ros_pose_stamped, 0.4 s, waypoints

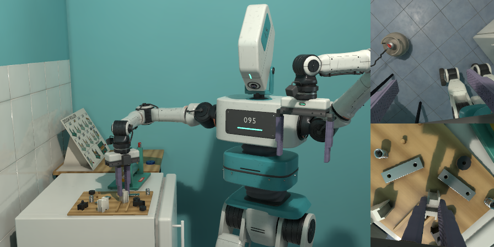R 361 -443 48, 0 0 -100, -93 37 0, 21. L 353 263 299, 0 0 -100, 0 -100 0, 128. Base. Camera 1494 613 607, -82 -55 -18, -55 83 -1
right_pose: {position: {x: 0.3613, y: -0.4426, z: 0.0485}, orientation: {x: -0.562, y: 0.827, z: -0.002, w: 0.001}}
right_gripper: {position: 0.0207}
left_pose: {position: {x: 0.3533, y: 0.2631, z: 0.2988}, orientation: {x: 1.000, y: -0.001, z: 0.001, w: 0.000}}
left_gripper: {position: 0.1280}
base: {forward: 0.0000, left: 0.0000, turn_left: 0.000}

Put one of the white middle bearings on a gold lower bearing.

right_pose: {position: {x: 0.2973, y: -0.4988, z: 0.1641}, orientation: {x: -0.710, y: 0.704, z: -0.002, w: 0.000}}
right_gripper: {position: 0.0003}
left_pose: {position: {x: 0.3532, y: 0.2633, z: 0.2990}, orientation: {x: 1.000, y: -0.001, z: 0.001, w: 0.000}}
base: {forward: -0.0002, left: 0.0000, turn_left: 0.000}
